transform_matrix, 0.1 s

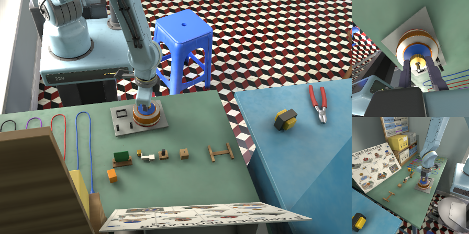R 361 241 78, 1 0 -100, 96 -28 0, 29. Base. Camera 1067 154 875, -61 16 -78, 20 98 5
matrix: 0.284 0.959 0.005 0.361 0.959 -0.284 0.003 0.241 0.005 0.004 -1.000 0.078; gripper: 0.029
base: 0.000 0.000 0.000

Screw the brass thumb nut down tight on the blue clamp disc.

matrix: 0.708 0.706 -0.001 0.366 0.706 -0.708 0.005 0.248 0.003 -0.005 -1.000 0.078; gripper: 0.001
